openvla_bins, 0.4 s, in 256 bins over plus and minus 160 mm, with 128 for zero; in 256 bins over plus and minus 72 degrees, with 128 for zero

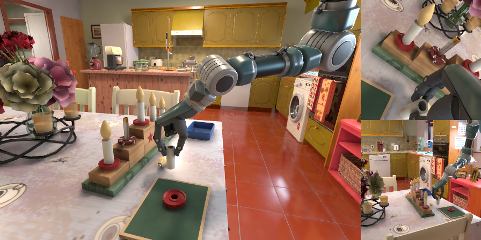R -26 79 496, -2 96 29, -95 -11 30, 15, tips 15 30 124, 25 59 125, 6 61 125, -10 43 56, -22 42 51. Base. Camera 297, 2 -95 -30

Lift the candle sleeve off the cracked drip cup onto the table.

127 143 133 128 128 128 0 128 128 128 127 127 128 128 128 128 128 128 128 128 128 128 128 128 128
